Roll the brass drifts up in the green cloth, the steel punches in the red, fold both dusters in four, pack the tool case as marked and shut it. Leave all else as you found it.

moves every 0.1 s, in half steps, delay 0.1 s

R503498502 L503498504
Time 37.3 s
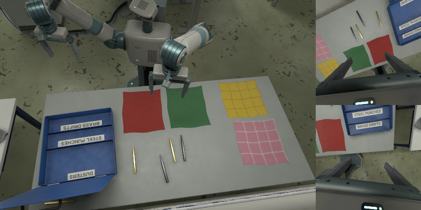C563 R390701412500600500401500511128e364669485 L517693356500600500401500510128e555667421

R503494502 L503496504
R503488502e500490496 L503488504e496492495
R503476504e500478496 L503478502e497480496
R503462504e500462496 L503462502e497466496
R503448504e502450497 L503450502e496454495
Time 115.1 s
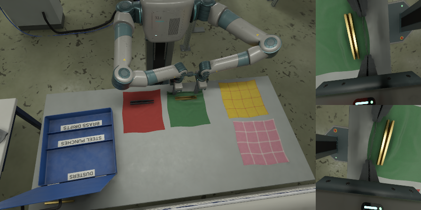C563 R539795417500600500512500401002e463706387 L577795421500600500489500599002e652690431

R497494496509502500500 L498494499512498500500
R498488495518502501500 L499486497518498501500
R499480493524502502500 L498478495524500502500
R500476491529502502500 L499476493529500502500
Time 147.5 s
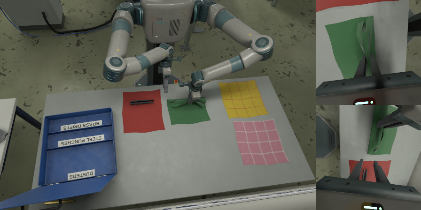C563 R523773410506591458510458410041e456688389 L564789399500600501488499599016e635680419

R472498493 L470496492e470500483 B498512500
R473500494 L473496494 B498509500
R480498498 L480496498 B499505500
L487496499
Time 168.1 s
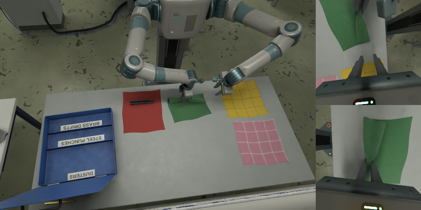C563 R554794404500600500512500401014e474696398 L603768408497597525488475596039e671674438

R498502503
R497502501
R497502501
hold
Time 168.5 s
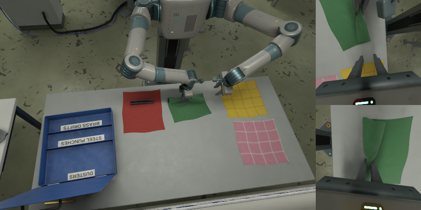C563 R554794404500600500512500401014e474696398 L603768408497597525488475596039e671674438

hold
hold
L490508490496498503496
L480522475491494504500
L465540455484490505496
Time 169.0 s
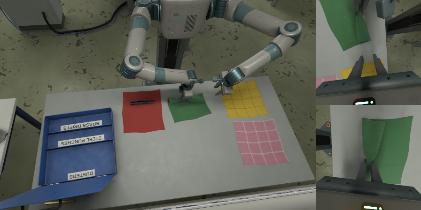C563 R554795404500600500512500401014e474696398 L603768407496597524488475596035e670675438

L454552440478486506500
L445560430473484508496e471532470
L443562425472484509500e471536470
L444564428472484509496e472534473
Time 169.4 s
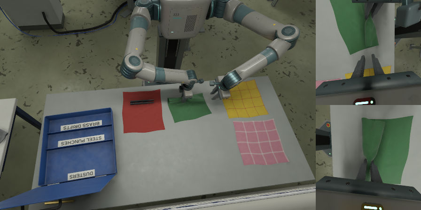C563 R554795404500600500512500401014e474696398 L596776398492599514482485597026e667679434

L450564433472486509500
L461560451480488507496
L471552470
L481546485495496502496
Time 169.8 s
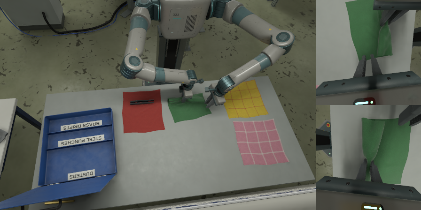C563 R554795404501600500512500401014e474696398 L589786388487599500475496597018e663685430

L487544495
L489536499497500501496
L493530501
L495518502500500500497
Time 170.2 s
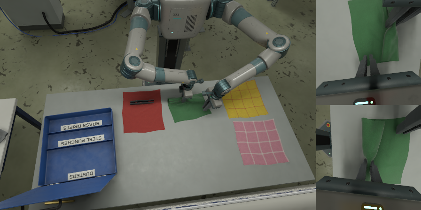C563 R554795404500600500512500401014e474696398 L587793387486599499474498597010e661689429

L497508501500500500500
hold
hold
hold
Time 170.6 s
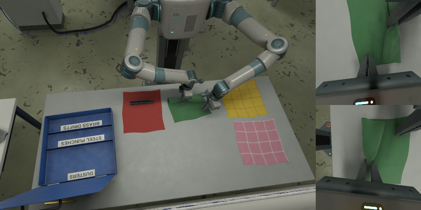C563 R554795404500600500512500401014e474696398 L587794387486599499474498597005e661690428

hold
L498502503
hold
L498504503
L499504502500500500497
hold
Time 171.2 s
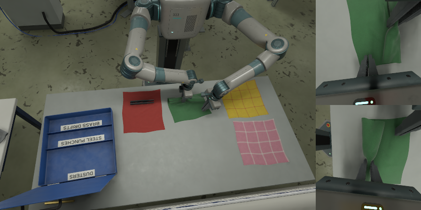C563 R554795404500600500512500401014e474697398 L587795387486599499474498597000e661690428

L498502499500502500506
L498502492498504499500
L495500484498506499500
L495500481498508499500
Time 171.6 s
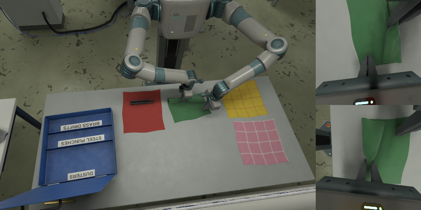C563 R554795404500600500512500401014e474697398 L587795386486599498476498597002e660690428

L494500478500508500500
L494500478500510500500
L492500477497510501500
L493500476497510501500
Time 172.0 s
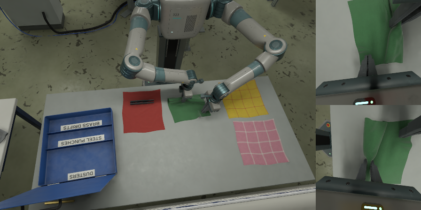C563 R554795404500600500512500401014e474697398 L586795382486599499480498598002e658691427

L493500476497508501500
L495500476498508499500
L495500476498508499500
L495500476498510499500
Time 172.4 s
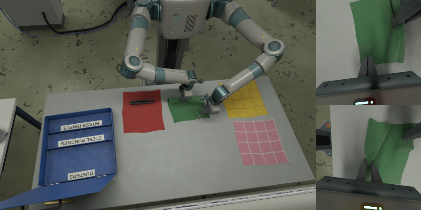C563 R554795404500600500512500401014e474697398 L585795378486599499485499599002e656692426

L495500481
L495500488
L497500494
hold
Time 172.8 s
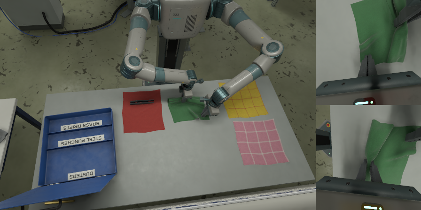C563 R554795404501600500512500401014e474696398 L584795376486599499488499599002e655693425

hold
hold
R499498502499500502492 L502492501499500502505
L503480502
R499496502 L508464502
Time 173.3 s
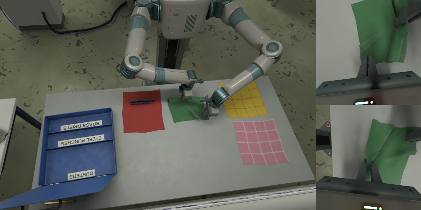C563 R554795404500600500512500401014e475696398 L585794376486599499488500599004e655693425

R500494504501500503500 L512452507498502499509
R500486504 L525444516
R499478506 L537442528500500496507e529460521
R500472504 L548440536500500496500e539456529
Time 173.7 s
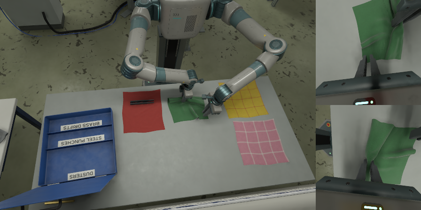C563 R553793404499600500512500401014e475696398 L588787377486599498488500599020e659688428

R499468506 L553440541501500494507
R499468506 L555440545
R499468506 L554442544501500494503
R500472504 L547450540
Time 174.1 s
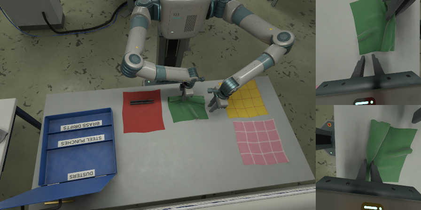C563 R553789405499600500512500401014e475693398 L596778383489599498488501599030e667681433

R500476504 L535460531
L522476522502500497500
hold
hold
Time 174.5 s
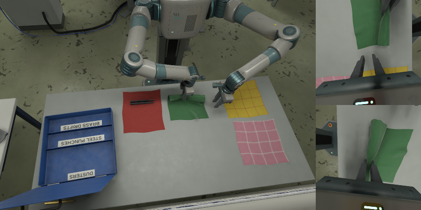C563 R554787405499600500512500401014e475691398 L601773387491600499488500599030e671678437

hold
hold
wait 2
R499496502507500499500 L491498509494500499503
R499496502515500502500 L483498518489500496507
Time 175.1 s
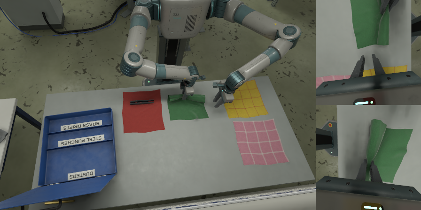C563 R554787405499600501512501401014e475691398 L601773387491600499488500599033e671678437

R498498503527500501500 L470498529482500495500e489476499
R498498503533500502500 L461496538477498492504e482472495
R498496503540500502500 L454496545474498490500
R498494503542500503500 L450496548472498489504
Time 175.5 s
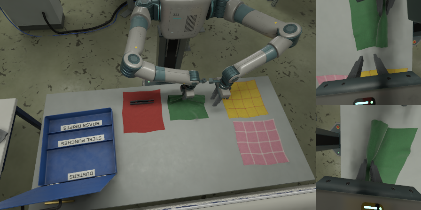C563 R553787405497599516512516402014e474695398 L596773392495599488488511599041e669674437

R499492502544500504500 L450496548472498489500
R501492503544500504500e522540498 L452496549472498489504
R500492504544500504500e529542498 L450498548471498491500e450490467
R500492504543500501500e531544499 L450498548471500491503
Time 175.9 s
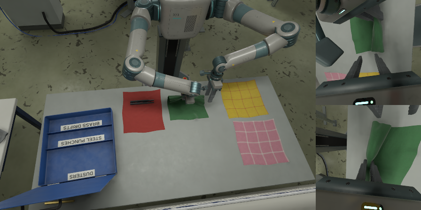C563 R553786405495592539511539409014e477701398 L589773399501596473488527596049e663672434

R500492504542500503500e537546500 L444500542468500491500
R498494503539500504500e538548501 L440504538465500492500
R497496505537500503500 L435508530463500493500
R499494506537500504500 L434510525462500495505
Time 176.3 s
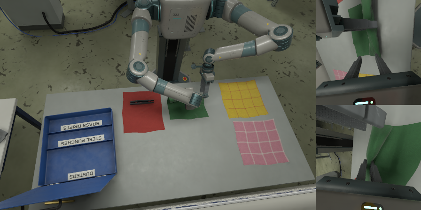C563 R553786405493582557510558419014e482708398 L581774404506590457490544589052e651673426

R499496506535500503500 L431512521461500496500
R499494506535500503500 L429514520459500495500
R499496506535500503500e551544508 L429514520459500495500
R499494506533500502500 L430512518459500495503
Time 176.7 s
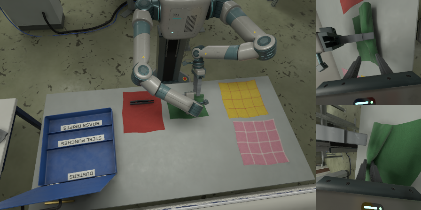C563 R553785406492569572509572431014e488714399 L571776407508579439491561578057e631682417

R499496506528500504500 L440508517465500497500
R500494504521500503500 L453506515471500498500
L471502511
hold
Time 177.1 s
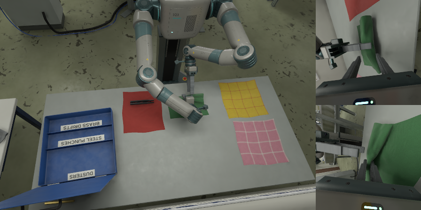C563 R553785406491559580508581441014e493719400 L563778409509568427492573567060e614691413

R501496503504500500500
hold
hold
hold
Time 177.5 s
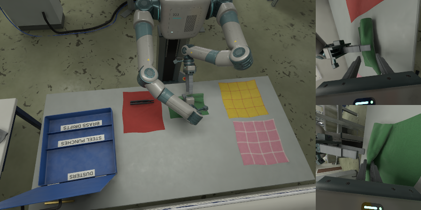C563 R553785406491558581507582443014e494720400 L562778409509567426492574566060e612692413

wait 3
L501500503
hold
hold
L501498503
hold
hold
L501506498
L504516493
L505524482e513506501
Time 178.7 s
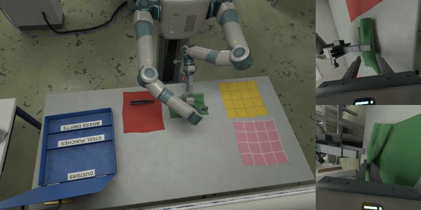C563 R553785406491558581507582443014e494720400 L562778409509567426492574566060e613692413

L506530476
L504530472
L505528471500500500496
L503524474
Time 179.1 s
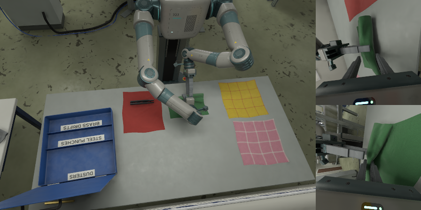C563 R553785406491558581507582443014e494720400 L563783405509567426492574566060e615694413

L504518477500500500493
L502512485
L501504489
hold
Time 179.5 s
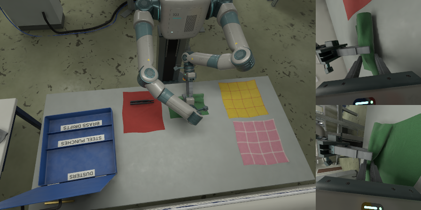C563 R553785406491558581507582443014e494720400 L563786402509567426492574567049e616695413

hold
hold
L499498502497502501491
L499496502
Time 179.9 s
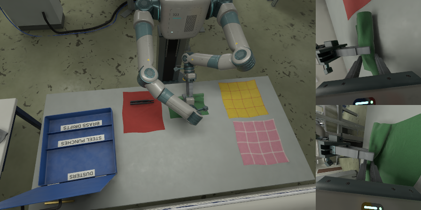C563 R553785406491558581507582443014e494720400 L563786401509567426492574567047e616695413

L500496500
L500496500500500500500
hold
hold
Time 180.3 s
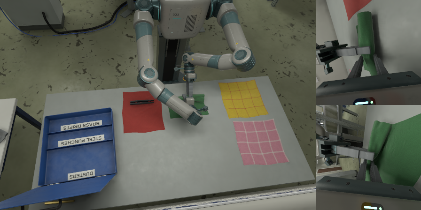C563 R553785406491558581507582443014e494720400 L563786401509567426492574566040e617695413

hold
hold
L499496502500500500493
hold
L500496500
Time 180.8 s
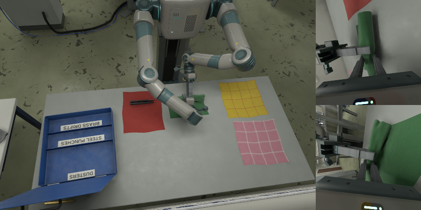C563 R553785406491557581507582443014e494720400 L563786401509567426492574567034e617695413

hold
L502496501498500499492
hold
hold
hold
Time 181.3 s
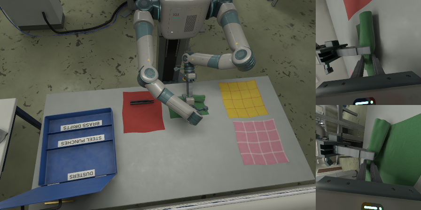C563 R553785406491557581507582443014e494720400 L563786401509567426492575566028e617694413

L499498502500500500492
hold
hold
hold
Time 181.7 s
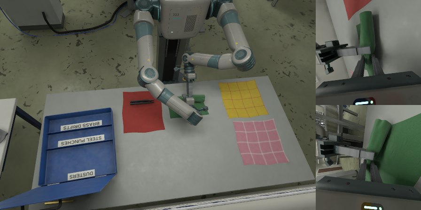C563 R553785406491557582507582443014e494720400 L563786401509567426492575566026e617695413

L499498502500500500492
hold
L501498503
hold
L501498503502500501492
hold
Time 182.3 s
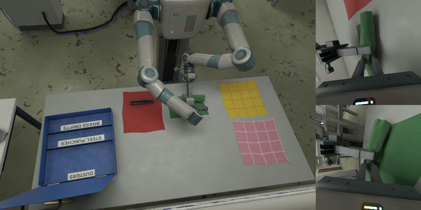C563 R553785406491557582507582443014e494720400 L563785401509566426492575566024e616695413

hold
hold
R500500504497500501510
R500502504497500501505
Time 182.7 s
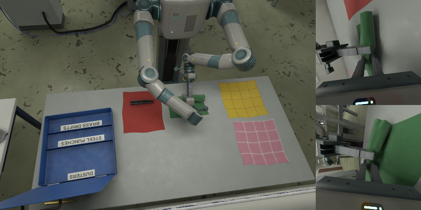C563 R553785406491557582507582443025e494720400 L563786401509567426492574566018e617694413

R500500504 L500498500500500500492
L499498502
hold
hold
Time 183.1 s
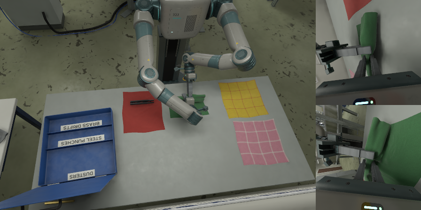C563 R553785407490558581507582443021e494720400 L563786401509567426492574566016e617694413

R501498503 L499498502500500500493
R501498503500498500506
hold
hold
R501498503500500500503
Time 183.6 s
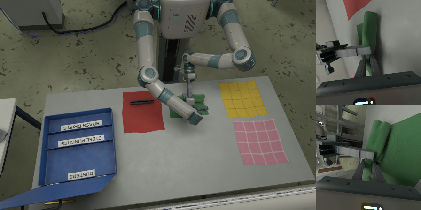C563 R553786407490557581507582443028e495720400 L563786401509567426492574566014e617694413

L499498502500500500494
hold
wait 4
R498490495
R500484484497500501503
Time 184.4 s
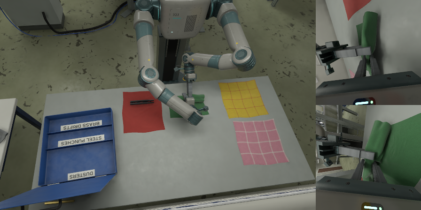C563 R553786407490557581507582443031e495720400 L563786401509567426492574567014e617694413

R499472469496500500500 L498496503502500501500
R499464461494500499505 L500496504503500502500
R491460454489500499500 L500496504506498501500
R480460457485500498503e493456492 L500496504508498502500
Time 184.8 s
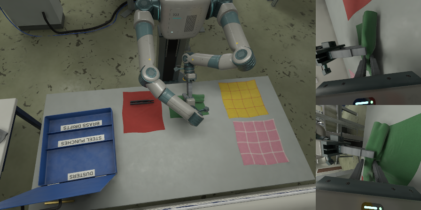C563 R553782402490559580507581441036e496717400 L563786401509568427492573568014e618694413

R459464466474500497500 L500498504512498502500e519478504
R440468476463500496503 L498498503517500503500
R426470484457500494500 L498498503519500504500
R421472490453500494503 L497498505520500502500
